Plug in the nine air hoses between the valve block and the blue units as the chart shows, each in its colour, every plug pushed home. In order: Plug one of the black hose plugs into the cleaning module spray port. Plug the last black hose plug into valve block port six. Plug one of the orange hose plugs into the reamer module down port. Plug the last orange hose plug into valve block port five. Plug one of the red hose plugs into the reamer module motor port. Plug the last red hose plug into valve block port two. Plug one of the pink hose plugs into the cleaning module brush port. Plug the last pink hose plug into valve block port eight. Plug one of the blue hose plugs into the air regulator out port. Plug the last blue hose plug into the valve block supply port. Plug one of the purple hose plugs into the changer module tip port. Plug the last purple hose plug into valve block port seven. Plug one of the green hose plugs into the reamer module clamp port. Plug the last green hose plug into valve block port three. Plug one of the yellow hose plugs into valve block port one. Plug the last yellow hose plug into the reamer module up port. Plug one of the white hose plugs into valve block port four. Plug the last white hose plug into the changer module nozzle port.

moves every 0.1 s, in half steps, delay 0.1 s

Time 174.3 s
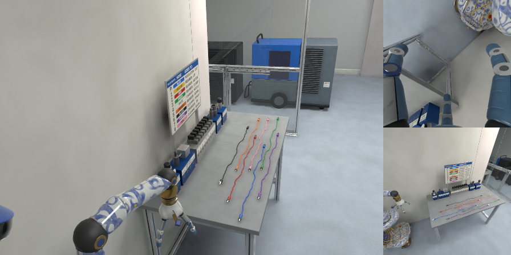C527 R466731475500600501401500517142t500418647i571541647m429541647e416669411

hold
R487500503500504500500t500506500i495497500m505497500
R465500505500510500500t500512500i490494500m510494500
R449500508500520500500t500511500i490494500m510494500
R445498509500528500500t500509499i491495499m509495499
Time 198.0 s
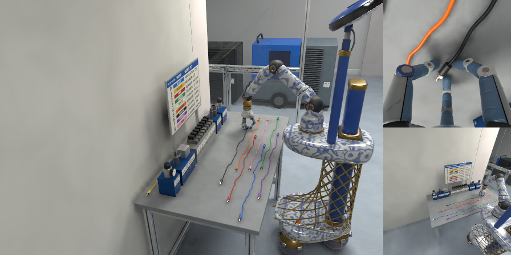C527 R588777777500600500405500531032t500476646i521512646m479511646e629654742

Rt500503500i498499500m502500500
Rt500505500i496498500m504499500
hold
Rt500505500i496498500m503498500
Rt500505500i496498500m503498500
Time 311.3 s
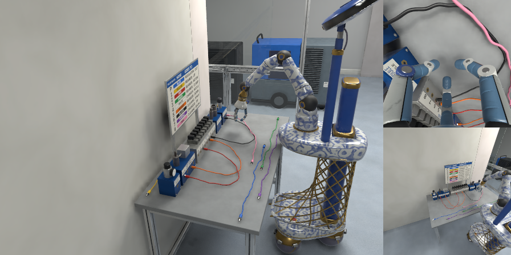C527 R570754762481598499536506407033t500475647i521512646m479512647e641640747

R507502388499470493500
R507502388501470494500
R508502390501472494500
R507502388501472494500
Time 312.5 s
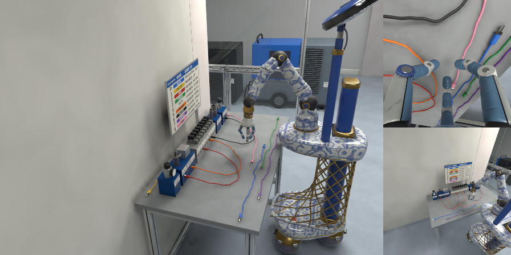C527 R574756691496600497585501447033t500475647i521512646m479512647e625636720

R507514391503470497500
R506524400503472497500
R505534414503476497500
R504538445502480499500
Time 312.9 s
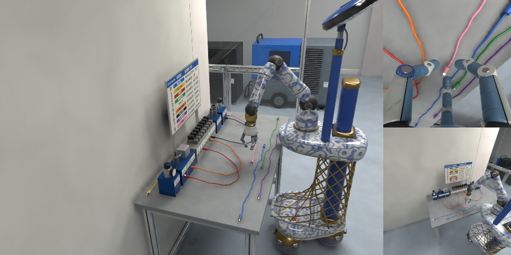C527 R576761669499600499594501465033t500475647i521512646m479512647e615642710

R504538476502486499500
R501524494
R500508500
hold
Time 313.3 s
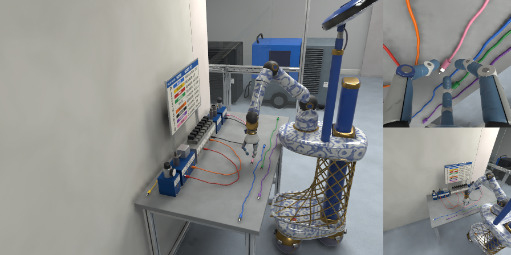C527 R576767664500600501596500473033t500475647i521512646m479512647e611646707

hold
R505522491500498500500
R510544481
R507546484
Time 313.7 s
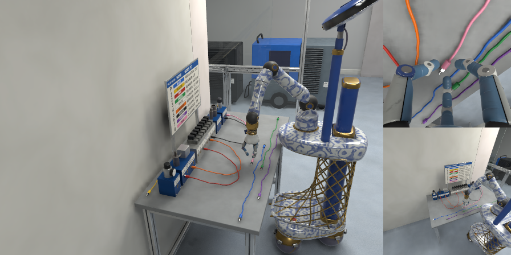C527 R577770662500600501596500474033t500475647i521512646m479512647e609648704

R503534495498500501500
R503524500
R500516500
R500508500
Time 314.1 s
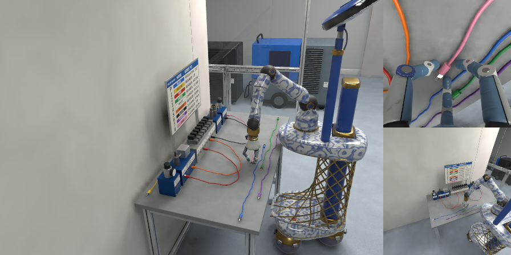C527 R577777661500600500596500474033t500475647i521512646m479512647e606651702

hold
hold
hold
Rt500502500i498499500m502499500
Rt500505500i496498500m504498500
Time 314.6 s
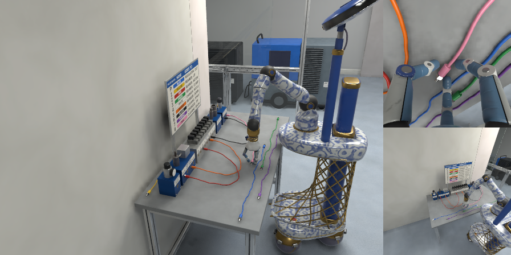C527 R577778661500600500596500474032t500476646i521512646m479512647e606651702

hold
Rt500505500i496498500m504498500
Rt500505500i496498500m504498500
Rt500505500i496498500m504497500
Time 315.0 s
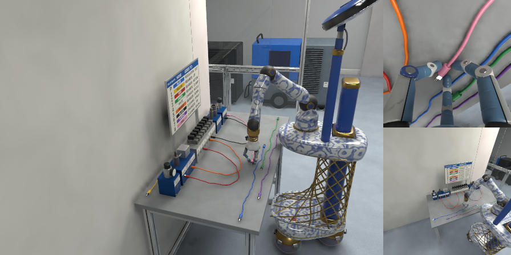C527 R577778661500600500596500474022t500482647i517510647m483510647e606651702

Rt500499500i496498500m505497500
Ri495497500m505497500
Rm505496500
Ri495497500m500499500
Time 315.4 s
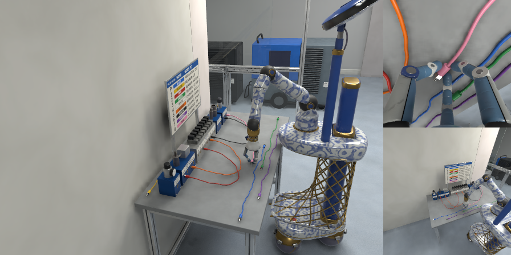C527 R577778661500600500597500474017t500480647i513508647m487508647e606651702

Ri495497499m499500499
Rt500508497i491495495m510494495
Rt500520490i478487483m525486483
Rt500529483i469481472m533481472
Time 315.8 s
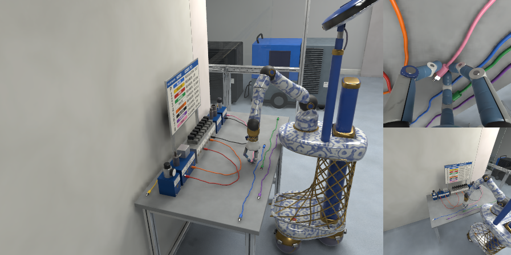C527 R577778661500600500596500474009t500482646i508506645m493506645e606651702

Rt500523487i476484480m523484481
Rm520485483
hold
hold
R493474504500506500500
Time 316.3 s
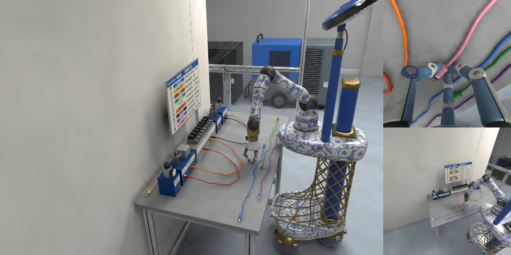C527 R577778661500600500596500474006t500482646i507505645m496505643e606651702

R485446507500516500500
R474426516500526500500
R466422525500532500500t500526485i474483477m523483479
R454426538499538498500t500528482i471482473m526482475
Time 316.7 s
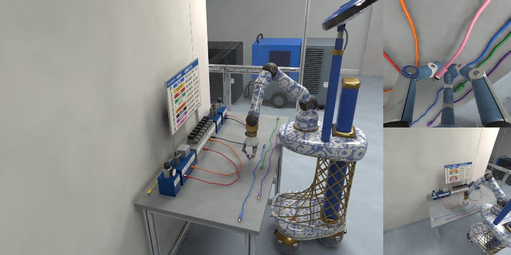C527 R574766663499600500592501461006t500482646i507505645m496505643e612644707

R448438550499540498500t500531480i468480469m528480471
R441454561500538500500
R439468565500538500500
R437478572500538500500t500529482i470482472m526482475
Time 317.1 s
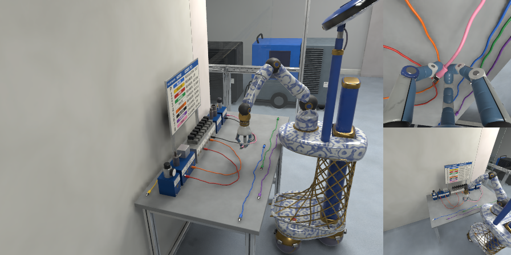C527 R562754674499600499578500437006t500482646i507505644m497505643e615642713

R440488578500538500500t500523487i476485480m520485482
R445494581501538502500t500522488i477485482m520485484
R450498584501538502500i477485481
R460500590501538502500m520485483
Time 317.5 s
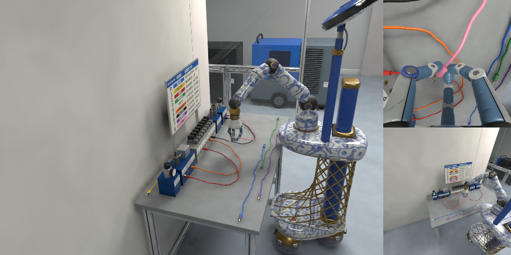C527 R550752691499600499557500418006t500482646i507505645m496506643e614645719

R468504591501538502500
R479508592501538502500
R487510595500540500500
R499512597501538502500
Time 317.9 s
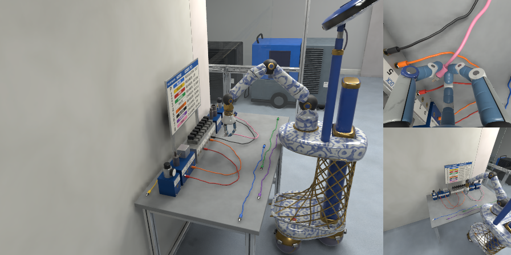C527 R544753710498600500532500405006t500482646i507505645m496506643e613648726

R504516597501538502500
R505520594501538502500
R499528591501538502500
R487538583501538502500
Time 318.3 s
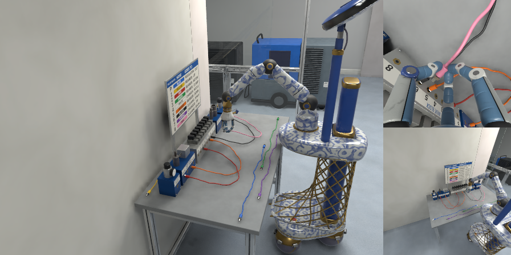C527 R545757731498600500504500400006t500482646i507505645m496506643e614650732

R477546570501536502500
R471546544500528500500t500524486i475484479m521484481
R474538521501520502500t500527484i472483475m524482477
R484520508501510502500t500530482i469481471m527481473
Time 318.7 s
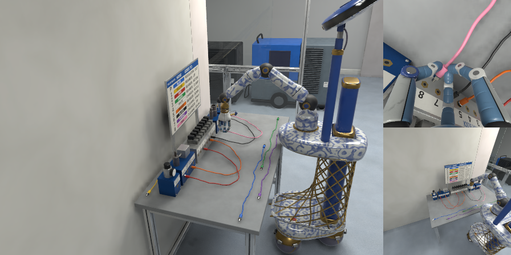C527 R540766743498600500480500402006t500482646i507505645m496506643e608660736

R494506502t500531480i468480469m528480471
Rt500529482i470482472m526481474
Rt500523487i476485480m520485482
R499498498t500522488i477485481m520485483
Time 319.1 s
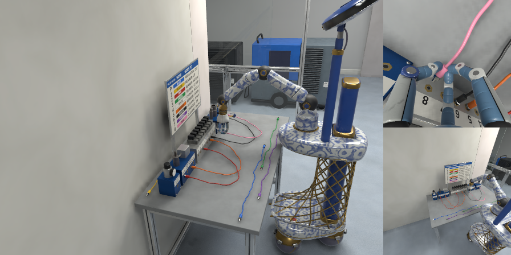C527 R539768744497600501478500403006t500482646i507505645m497506643e608660736

R487498500501504502500
R477498503501506502500
R477500503
R481498505
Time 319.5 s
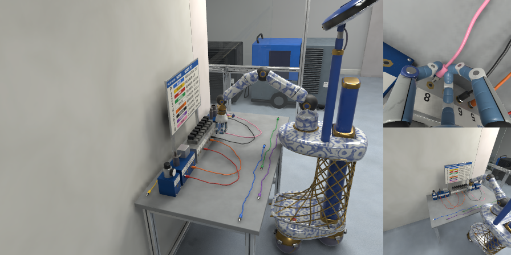C527 R535767745497600502475501403006t500482646i507505645m497506643e606663735

R487498506
R490500503500500503500
R494500502503500510500
R496500501507500515500
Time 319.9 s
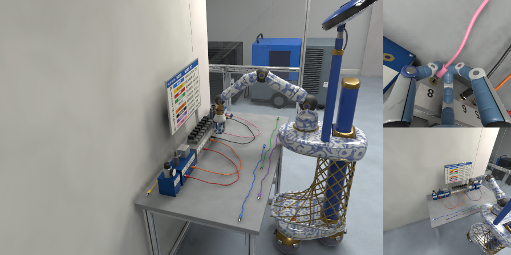C527 R533767745494600502475501403006t500482646i507505645m497506643e606663735

R498498501504500512500
R498500501502500506500
Rt500526485i473484477m523483479
Rt500528482i470482473m525482475
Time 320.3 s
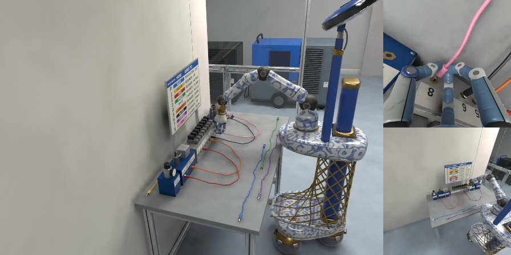C527 R532768745488599505475502403006t500482646i507505645m497506643e607661735

R498498501501500502500t500531480i468480469m528480471
R500496500506500513500
R500494500509502524500
R502494499510502528500i468481469
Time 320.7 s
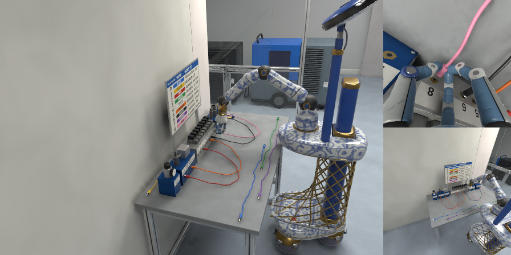C527 R532767745480598508474503403006t500482646i507505645m497505643e609657733

R500496500510500528500
R500496500511500527500
R500496500509502524500
R493494501502502506500
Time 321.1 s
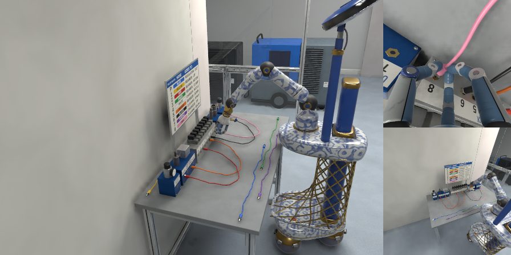C527 R532767745463592515473505404006t500482646i507505644m498506643e611651726

R487494506497500490500
R482494510496500488500
R482496507
R479494506
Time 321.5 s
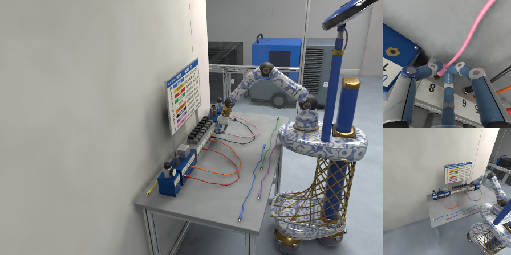C527 R531767746469594513473504404006t500482646i508505645m498506643e610654730

R478498508
R477498506
R484498503
R493498501
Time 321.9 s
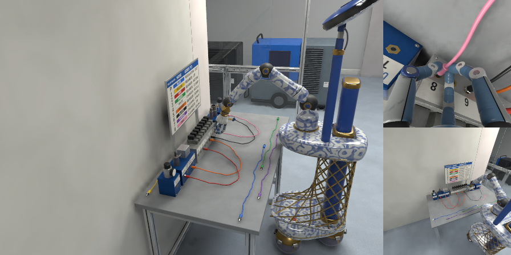C527 R530767746469594513472504404006t500482646i509505645m499506643e609655730

R500498500
R503498497
R506498498
R506498498
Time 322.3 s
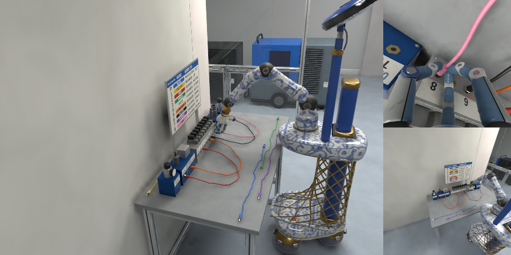C527 R530767746468594513473504404006t500482646i508505644m498506643e610654730

hold
hold
R502498499
hold
hold
hold
R500498500
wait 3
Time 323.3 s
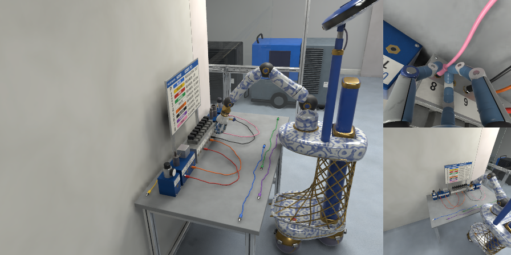C527 R530767746468594513473504404006t500482646i508505645m498506643e610654730

R502498499t500530481i468481470m527481472
Rt500522487i477486481m517486483
R504498499t500508496i496497496m499497497
Rt500498500i509505502m486504503
Rt500497500i511505502m486505503
Rt500497501i513505503m488504504
Ri507503502m493503502
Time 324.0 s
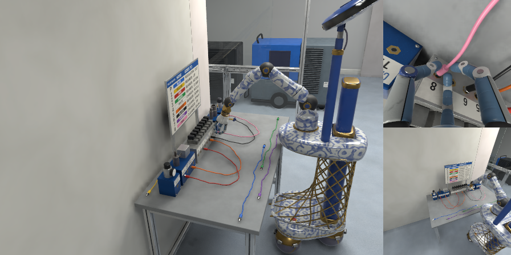C527 R531767746468594513473504404022t500479646i517510646m486510646e610653730

Rt500500501i502501500m494501501
Rt500501500i499500500m495501501
Rm495501501
hold
Rm495500501
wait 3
Rm495500501
hold
hold
R511478494499494496500t500497500i502501500m492501501
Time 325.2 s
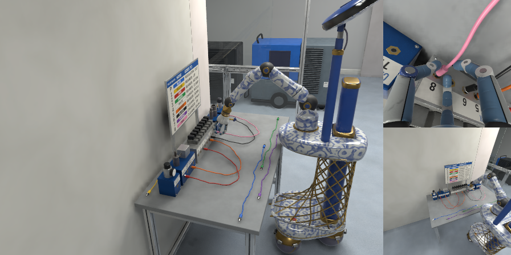C527 R531767746468594513473504404025t500479647i518511647m483511647e610653730

R526456484498486494500t500496500i503502500m490502500
R542446469497478490500m495502500
R546448452496470488500m501501500
R542456435496466485500m504500500
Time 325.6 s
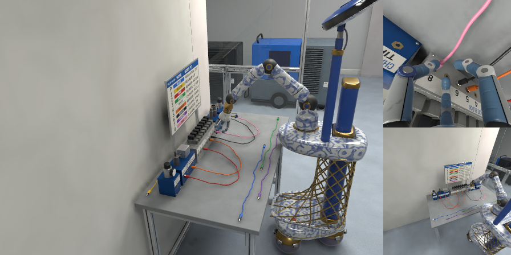C527 R537758741471595508485504401035t500476647i521512647m475512647e618645731

R538468423497464484500
R533480417499464486500
R529488412499464486500
R528494410500464484500
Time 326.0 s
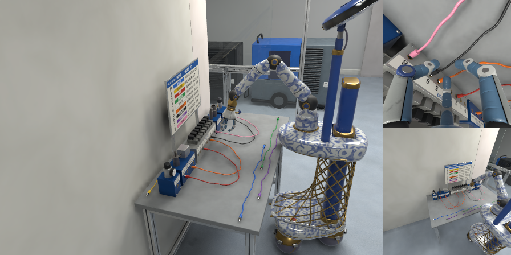C527 R545752724479598501511503401033t500476647i521512647m478512647e622641728

R526496412500466484500
R526494412500466484500
R526494412501466486500
R525494410504466486500
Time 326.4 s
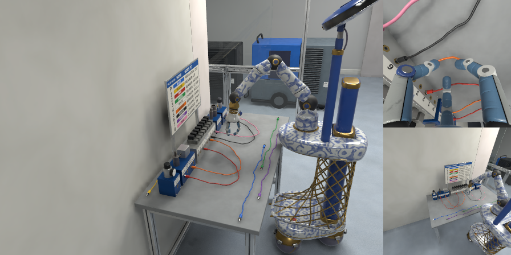C527 R551751705490600498536502407033t500476647i521512647m478512647e620641723

R523496414504466486500
R520496430504472489500
R515498452502482493500
R508498472500490497500
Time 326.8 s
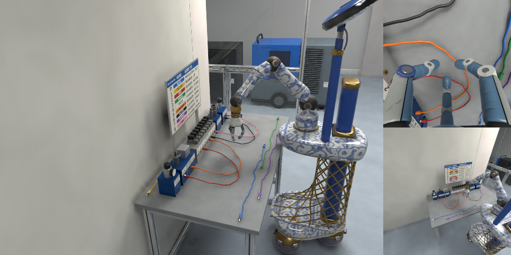C527 R555750689499600500555501417033t500476647i521513647m478512647e617642717

R502498490499496498500
hold
hold
hold
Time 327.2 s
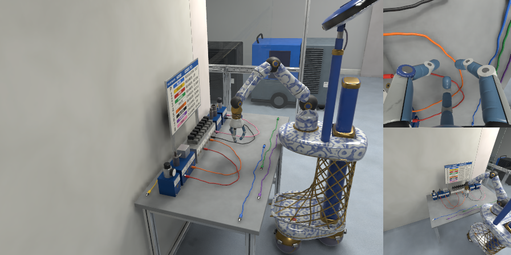C527 R556750687500600500558500418033t500476647i521512647m478512647e616642717

B500503500
B500507500
B500513500
B500518500
